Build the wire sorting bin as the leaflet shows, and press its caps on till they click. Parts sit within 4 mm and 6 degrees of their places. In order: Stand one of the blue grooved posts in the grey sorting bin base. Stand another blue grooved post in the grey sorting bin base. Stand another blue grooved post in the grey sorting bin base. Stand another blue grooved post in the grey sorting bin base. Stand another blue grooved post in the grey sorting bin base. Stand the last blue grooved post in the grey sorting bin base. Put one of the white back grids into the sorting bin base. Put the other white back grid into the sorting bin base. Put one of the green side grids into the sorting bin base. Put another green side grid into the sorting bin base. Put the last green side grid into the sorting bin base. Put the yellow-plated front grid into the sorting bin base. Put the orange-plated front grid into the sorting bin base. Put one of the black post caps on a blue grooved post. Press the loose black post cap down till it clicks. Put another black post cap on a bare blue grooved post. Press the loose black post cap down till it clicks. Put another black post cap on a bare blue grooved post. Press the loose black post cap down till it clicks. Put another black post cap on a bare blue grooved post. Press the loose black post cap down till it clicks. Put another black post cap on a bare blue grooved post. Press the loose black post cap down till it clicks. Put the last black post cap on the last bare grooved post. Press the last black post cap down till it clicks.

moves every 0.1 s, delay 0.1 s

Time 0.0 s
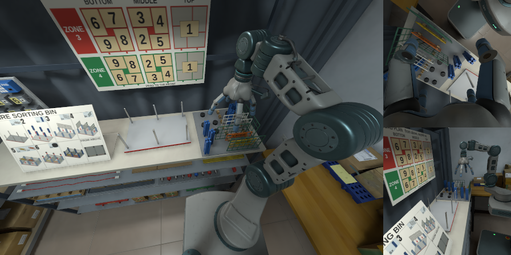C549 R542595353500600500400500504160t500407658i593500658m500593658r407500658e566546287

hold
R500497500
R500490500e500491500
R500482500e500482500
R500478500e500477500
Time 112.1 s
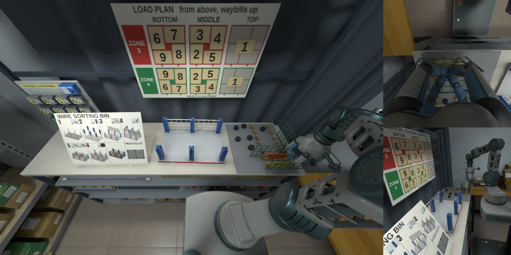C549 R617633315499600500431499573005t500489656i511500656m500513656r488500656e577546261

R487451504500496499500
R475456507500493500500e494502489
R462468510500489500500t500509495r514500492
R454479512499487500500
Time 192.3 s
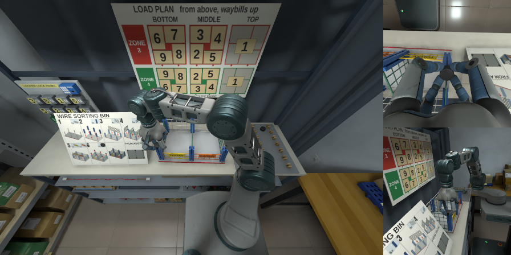C549 R456632336500600500429500570027t500476656i522500657m500522657r477500656e522558309

Rt500497500i503500500m500503500r497500500
Ri502500500r498500500
hold
R500500500i502500500m500502500
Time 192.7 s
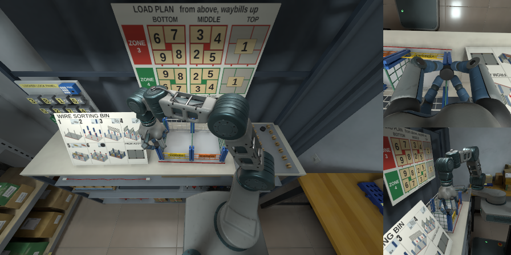C549 R456631336500600500429500570032t500474656i525500657m500525657r474500657e522558309

R500506500i502500500
R500511500t500502502i496500501m500496501r503500501
R500509500i496500501m500496501
Rt500503501i499500500r503500501
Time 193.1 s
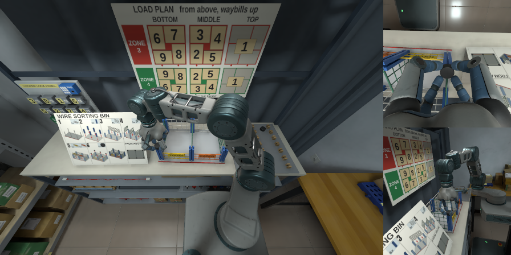C549 R456633336500600500429500570034t500473657i526500657m500526657r474500657e522558309

Rt500501499i497500498m500498499r502500499
Rt500504497i492500496m500493496r507500496
Rt500507496i487500494m500488494r511500494
Ri487500495r511500495
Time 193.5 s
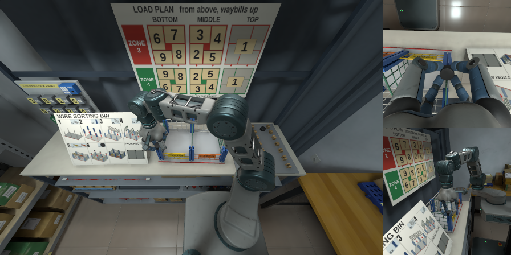C549 R456634336500600500429500570029t500475657i524500657m500523657r476500657e522559309

R500499500
R500498500
hold
hold
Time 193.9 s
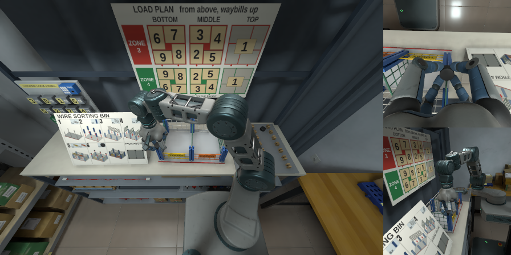C549 R456633336500600500429500570027t500476656i523500657m500522657r477500656e522559309

hold
R500499500
R501498500
hold
hold
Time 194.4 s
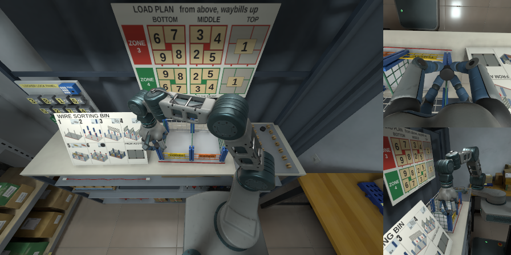C549 R456633336500600500429500570027t500476656i523500657m500522657r477500656e522558309

R500500500
hold
R500499500
R500495500
R500490500
R500488500
R500489500
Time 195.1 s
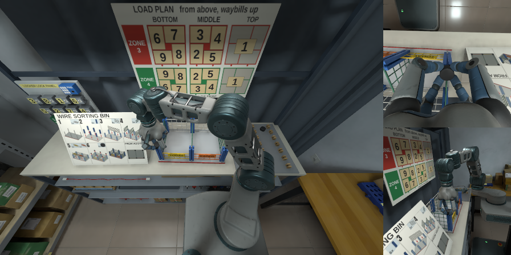C549 R456630336500600500429500570027t500476656i523500657m500522657r477500656e522558309

R501493500
hold
hold
hold
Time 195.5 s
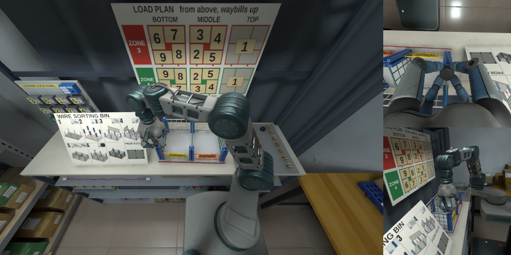C549 R456628336500600500429500570027t500476656i523500657m500522657r477500656e523557308

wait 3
R499506500
R498511500
R498512500
R500509500
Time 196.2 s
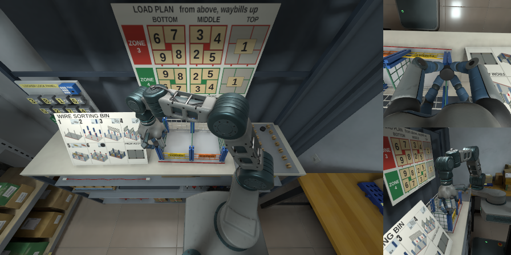C549 R455631336500600500429500570027t500476656i523500657m500522657r477500656e522558309

R500507500
R500507500t500504499i491500496m501492496r507500497
R500507500t500501500i497500499m500497499r502500499
Rt500499500i501500500m500501500r499500500
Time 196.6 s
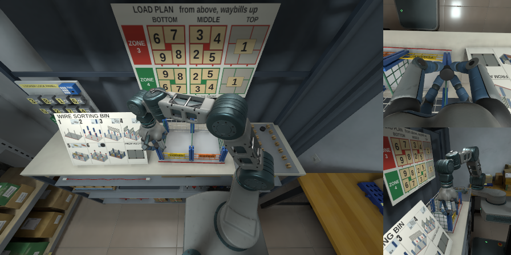C549 R455634336500600500429500570027t500476657i523500657m500522657r477500656e522558309

Rt500497500i503500500m500503500r497500500
hold
hold
R500499500t500501500m500501500
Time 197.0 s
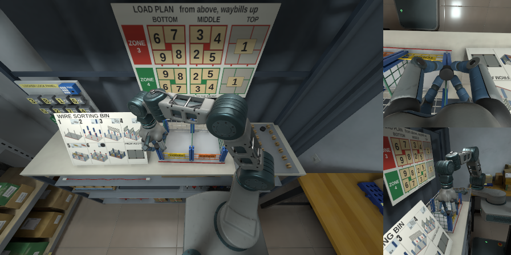C549 R455634336500600500429500570033t500473657i526500657m500525657r474500656e522558309

R501492500t500499500i503500500m500503500r498500500
R501485500
R501488500
R500495500m500502501r499500501
